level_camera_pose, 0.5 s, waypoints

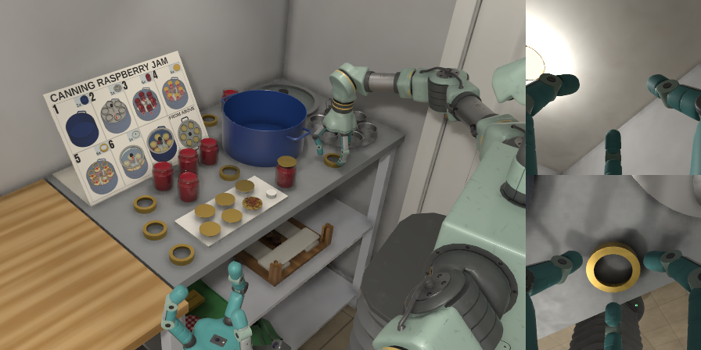R 265 893 1369, 0 100 0, 97 0 -25, 67, tips 0 -42 147, 36 21 147, -36 21 147. L -26 531 478, 0 -100 0, 43 0 90, 73, tips 0 45 147, 39 -22 146, -38 -23 146. Base. Camera 926, 3 58 81, 100 -6 0
R566723592500600500597500475067t500500500i500500500m500500500 L493633369500400500543500590073t500500500i500500500m500500500 B500500500

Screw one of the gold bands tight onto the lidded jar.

R566728592500600500597500475058t500505499i494497499m505497499 L493633369500400500543500590074i500500501m499500501
